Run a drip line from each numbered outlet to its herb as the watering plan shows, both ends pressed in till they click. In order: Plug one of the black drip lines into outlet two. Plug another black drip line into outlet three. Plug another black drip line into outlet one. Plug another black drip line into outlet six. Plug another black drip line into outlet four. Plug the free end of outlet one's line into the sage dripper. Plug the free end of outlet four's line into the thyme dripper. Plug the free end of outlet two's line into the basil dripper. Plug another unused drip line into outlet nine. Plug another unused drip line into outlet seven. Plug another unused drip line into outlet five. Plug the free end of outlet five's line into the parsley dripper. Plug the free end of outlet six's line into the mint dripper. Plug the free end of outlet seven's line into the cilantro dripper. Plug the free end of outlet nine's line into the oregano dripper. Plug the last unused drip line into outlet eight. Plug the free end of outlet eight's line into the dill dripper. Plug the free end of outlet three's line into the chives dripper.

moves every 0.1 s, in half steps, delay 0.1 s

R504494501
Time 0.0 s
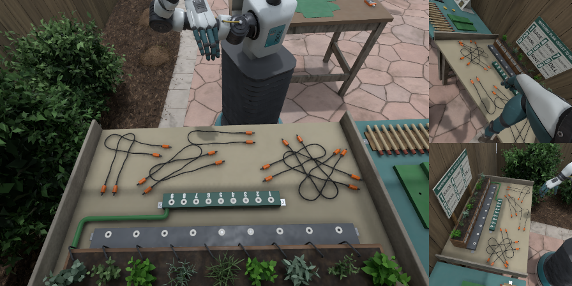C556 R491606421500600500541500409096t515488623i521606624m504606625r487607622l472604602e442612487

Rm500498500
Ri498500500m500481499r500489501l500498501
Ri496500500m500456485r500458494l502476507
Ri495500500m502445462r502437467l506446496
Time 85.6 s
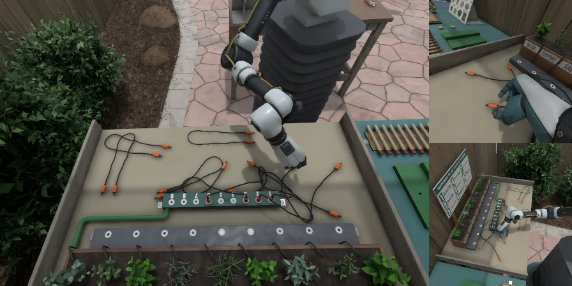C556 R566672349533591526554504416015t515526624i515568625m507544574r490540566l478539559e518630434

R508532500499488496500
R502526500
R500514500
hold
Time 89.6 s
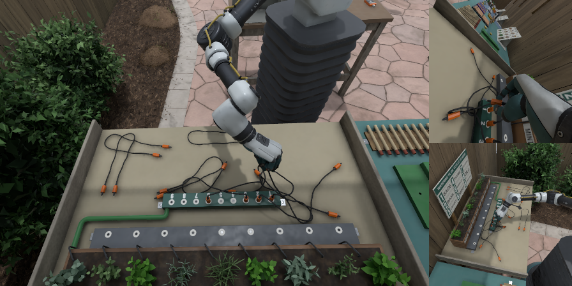C556 R535655331512593464595479476003t515533624i516558625m507545562r490543556l478542551e497607430

R435482468455482519500
R435490470455486521500
R437498470455488521500
R438508473455490521500
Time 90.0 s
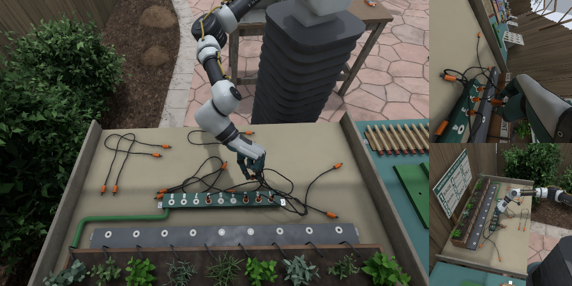C556 R521652323507579439599487493003t514534624i516558625m507545562r490543556l478542551e493600430

R444522476457492521500
R457536483466494517500
R474554488477496511500
R489560494488500508500
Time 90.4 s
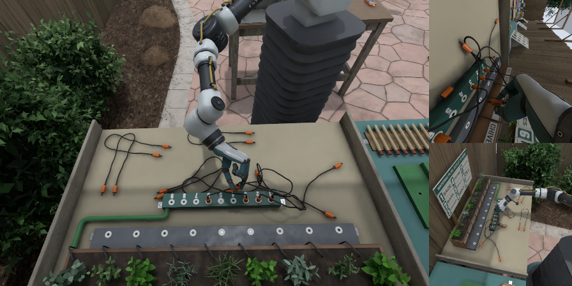C556 R510658318502560420600498501003t514534624i516558625m507545562r490543556l478542551e494602430

R498558500
R502544502498500502500t504514496
R503530503t503514496i503485495
R503518503
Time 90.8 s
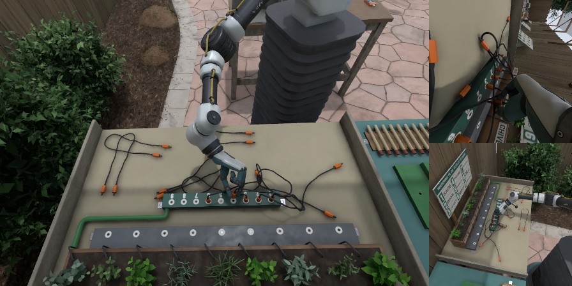C556 R509669317501557418600500501003t514533624i516558625m507545562r490543556l478542551e501609428

hold
Rt502516495
hold
hold
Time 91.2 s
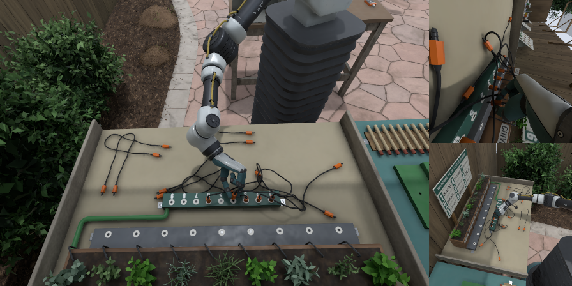C556 R510670317501557418600500501003t514533624i517557625m507545562r490543556l478542551e502611427

R502498500505504495500
R500500500508508490500
R500502498512510484500
R500504498512512482500
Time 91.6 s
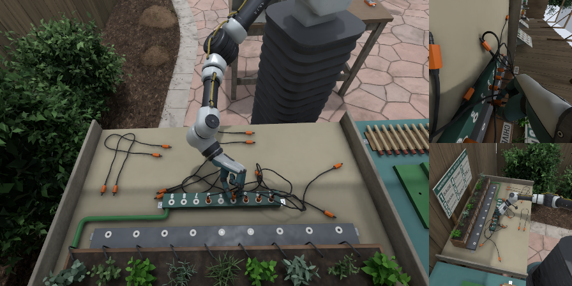C556 R509671317501560420600495498003t514533624i517557626m507545562r490543556l478542551e503611426

R500504498512510482500
R502502498509508486500
R502502498506506491500
R502504500
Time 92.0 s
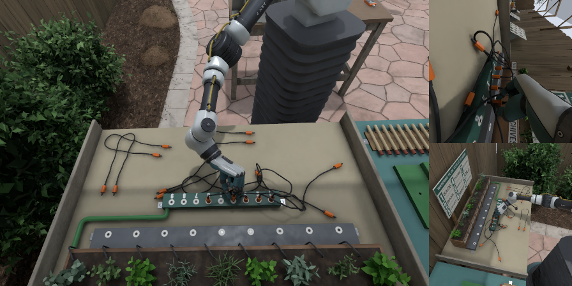C556 R509673316503566425598484490003t514533624i517558626m507545562r490543556l478542551e505611423

R502506502
R503506503
R503506503
R502508502
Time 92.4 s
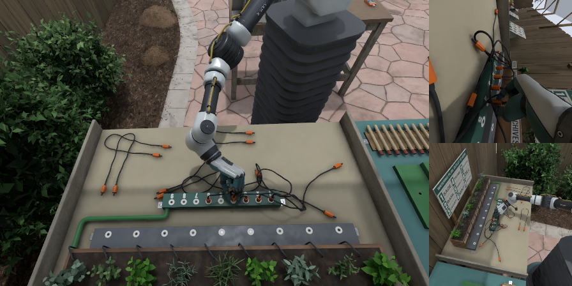C556 R509674316503566425598483490003t513534624i517558626m507545562r490543556l478542551e506612422

R500510502
R500512502
R502512502
R502510502
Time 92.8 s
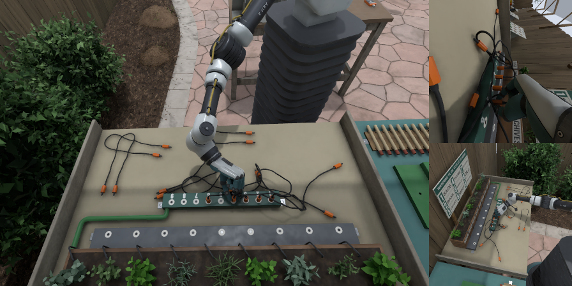C556 R509675316503566425598483490002t512534624i517558626m507545562r490543556l478542551e508612420

hold
hold
hold
R499508504t506522492i503477490m500500501
R497510503t506526489i504472486
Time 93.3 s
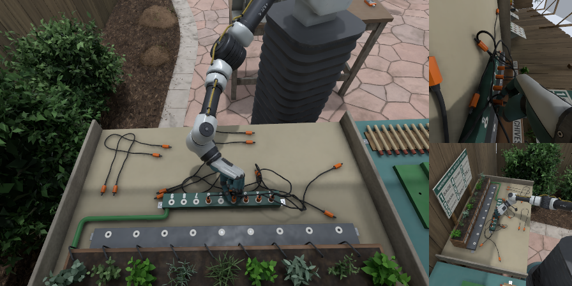C556 R509676316503566425598483490002t511535624i517558626m507545562r490543556l478542551e508612420

R497512505t507526489
R495514505t507526489i504471486
R493516505
R493516505
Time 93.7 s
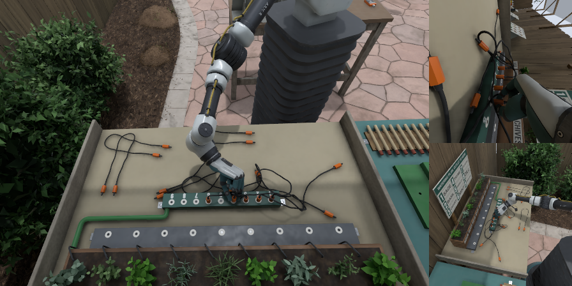C556 R509676316504566425598483490000t510537623i516559626m507545563r490543556l478542551e509612419

R492518507
R493518505
R493518505
hold
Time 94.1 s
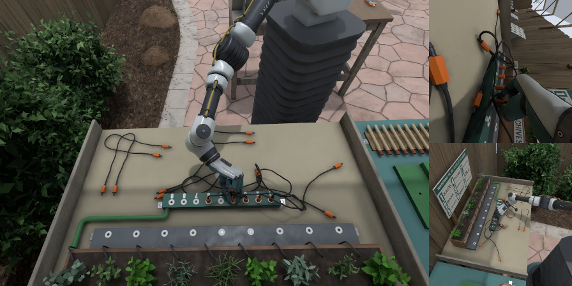C556 R508677316504565424598482490000t509538622i516560626m507545563r490543556l478542551e510612418

hold
hold
hold
R497504503t508521492i504472487r500500501l500500501
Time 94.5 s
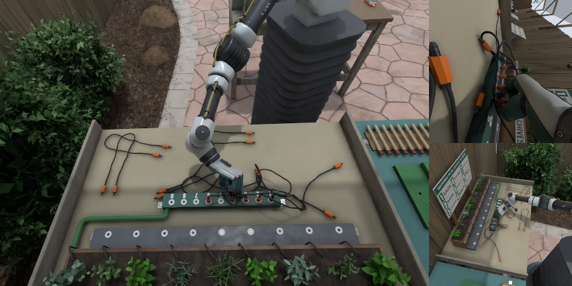C556 R508678317504566425598482490000t509538622i516560626m507545563r490543556l478542551e511612417

R500500502t507508497i502485494m499500502r500499504l501498503
R500498502t505493501i499501498m499499506r500498509l501498506
R502496502t505488502i498507499m500499506r500499506l501498506
R500494508t505487502i499508500m500499505
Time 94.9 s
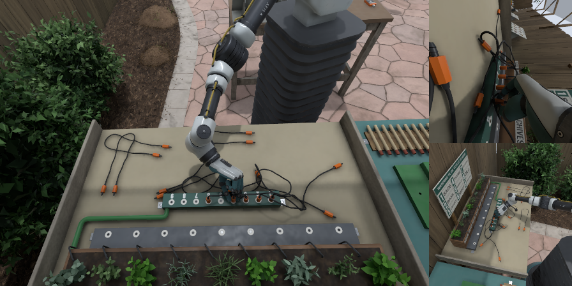C556 R508678316504566425598483490002t511536623i516561626m506545566r490541560l478540554e510612418

R501490516t503489501i499507500m500500502r500500502l500499503
R502484531t502492501i499505500m500500502l500500502
R501476543i499504500m500500502r500500502
R499456555m500500502r500499501
